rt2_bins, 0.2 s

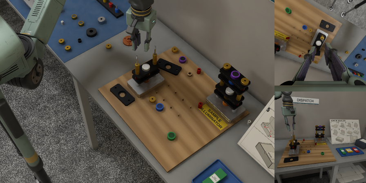R 596 -178 1045, 0 0 -100, -38 93 0, 27. Base. Camera 35 -824 1909, 38 46 -80, 76 -65 -1

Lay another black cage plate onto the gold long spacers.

0 159 129 141 128 128 171 127 128 128 128
